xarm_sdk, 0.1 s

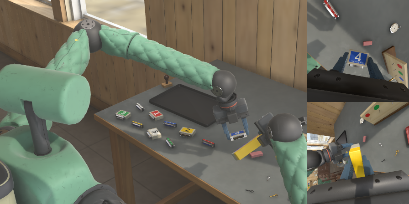R 689 -208 219, 50 61 -61, 4 -72 -69, 25. L 773 -39 120, 22 -13 -97, 69 -68 25, 54. Camera -425 -946 1080, 59 65 -48, 71 -70 -7
right.set_servo_cartesian([689.2, -207.9, 219.4, -131.2, -22.6, -20.9])
right.set_gripper_position(197)
left.set_servo_cartesian([773.4, -38.9, 120.2, 165.6, -3.4, 46.5])
left.set_gripper_position(417)

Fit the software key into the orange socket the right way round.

right.set_servo_cartesian([688.8, -207.9, 219.8, -131.1, -22.6, -20.9])
right.set_gripper_position(0)
left.set_servo_cartesian([764.9, -70.6, 138.5, 161.4, 4.4, 51.5])
left.set_gripper_position(340)
